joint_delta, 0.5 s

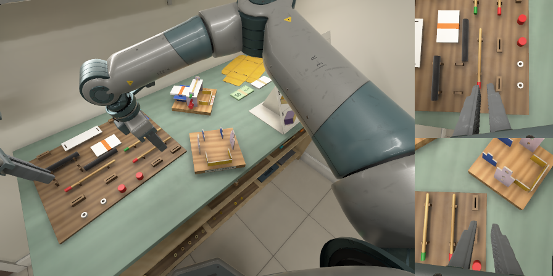R joints 102 2 -104 100 -85 91 -17, 527 39 119, 11 -27 -96, -92 -40 0, 26. L joints 115 75 -116 131 -88 69 5, 475 341 133, 17 -21 -96, -77 -64 0, 13. Torso joints 654. Base. Camera 131 -16 576, 63 -16 -76, -24 -97 0

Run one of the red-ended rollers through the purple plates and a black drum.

R440354478309458485401500 L495615518449542564241500 B500500500
